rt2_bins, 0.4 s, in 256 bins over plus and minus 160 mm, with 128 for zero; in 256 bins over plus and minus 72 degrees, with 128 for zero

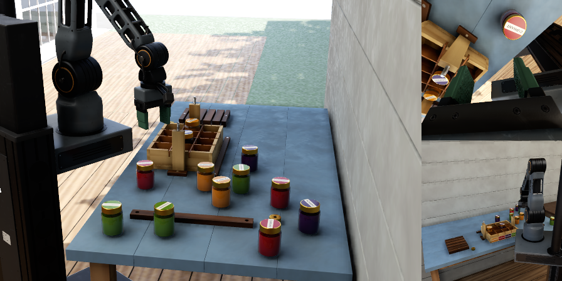R 126 -274 983, 1 0 -100, -100 9 -1, 63. Base. Camera -873 -1470 1492, 67 65 -34, 70 -72 1

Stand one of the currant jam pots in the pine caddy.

0 93 117 81 128 128 130 83 128 128 128
